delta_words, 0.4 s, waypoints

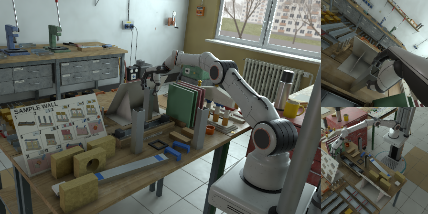R -20 528 1626, -12 99 12, -70 -17 70, 65, tips 21 23 176, 34 110 178, 9 110 178, -14 57 94, -31 56 85. Base. Camera 759, 3 36 93, 100 -9 0

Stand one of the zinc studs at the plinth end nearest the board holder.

R down 6 tipaway 0 close 1t500502500i500498500m500498500r500500499l500500500
